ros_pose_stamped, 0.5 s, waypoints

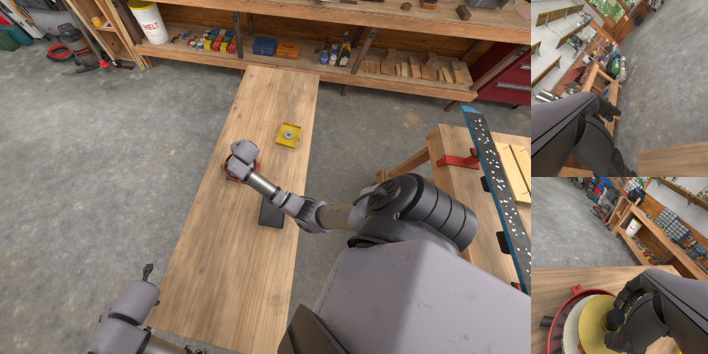R 536 -336 95, 0 2 -100, 86 -50 -1, 37, tips 15 21 125, 23 73 125, 5 73 125, -11 40 66, -27 38 59. L 451 295 159, -10 21 -97, -69 -72 -9, 96, tips 15 12 123, 26 -105 124, 5 -106 125, -16 -106 122, -40 -102 103. Base. Camera 193 -50 831, 23 -34 -91, -83 -55 0
right_pose: {position: {x: 0.5357, y: -0.3363, z: 0.0952}, orientation: {x: -0.867, y: -0.499, z: -0.003, w: 0.008}}
right_gripper: {position: 0.0367}
right_thumb: {thumb_x: 0.0151, thumb_y: 0.0209, thumb_z: 0.1247}
right_index: {index_x: 0.0228, index_y: 0.0726, index_z: 0.1251}
right_middle: {middle_x: 0.0050, middle_y: 0.0725, middle_z: 0.1253}
right_ring: {ring_x: -0.0113, ring_y: 0.0402, ring_z: 0.0655}
right_little: {little_x: -0.0270, little_y: 0.0375, little_z: 0.0592}
left_pose: {position: {x: 0.4507, y: 0.2954, z: 0.1590}, orientation: {x: -0.923, y: 0.367, z: 0.085, w: 0.081}}
left_gripper: {position: 0.0960}
left_thumb: {thumb_x: 0.0150, thumb_y: 0.0120, thumb_z: 0.1231}
left_index: {index_x: 0.0259, index_y: -0.1054, index_z: 0.1244}
left_middle: {middle_x: 0.0050, middle_y: -0.1062, middle_z: 0.1253}
left_ring: {ring_x: -0.0161, ring_y: -0.1063, ring_z: 0.1217}
left_little: {little_x: -0.0397, little_y: -0.1020, little_z: 0.1032}
base: {forward: 0.0000, left: 0.0000, turn_left: 0.000}

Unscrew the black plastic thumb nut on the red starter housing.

right_pose: {position: {x: 0.5387, y: -0.3357, z: 0.0966}, orientation: {x: -0.998, y: 0.067, z: -0.001, w: 0.004}}
right_gripper: {position: 0.0259}
right_thumb: {thumb_x: 0.0151, thumb_y: 0.0270, thumb_z: 0.1238}
right_index: {index_x: 0.0227, index_y: 0.0663, index_z: 0.1249}
right_middle: {middle_x: 0.0050, middle_y: 0.0660, middle_z: 0.1251}
right_ring: {ring_x: -0.0113, ring_y: 0.0401, ring_z: 0.0670}
right_little: {little_x: -0.0271, little_y: 0.0375, little_z: 0.0593}
left_pose: {position: {x: 0.4511, y: 0.2951, z: 0.1590}, orientation: {x: -0.923, y: 0.367, z: 0.086, w: 0.082}}
left_thumb: {thumb_x: 0.0150, thumb_y: 0.0119, thumb_z: 0.1231}
base: {forward: 0.0003, left: 0.0001, turn_left: 0.000}
